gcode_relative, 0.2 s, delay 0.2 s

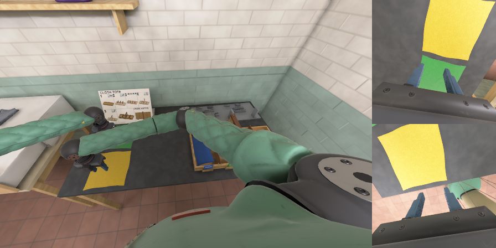R 547 320 194, -1 0 -100, -24 -97 1, 49. L 749 269 193, 0 0 -100, 24 97 0, 49. Base. Head -20 48. Camera 141 -21 864, 62 -23 -75, -34 -94 1

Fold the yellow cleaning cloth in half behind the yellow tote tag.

T1 G91 G1 X0.6 Y10.1 Z-21.9
T2 G91 G1 X1.1 Y10.7 Z-22.8
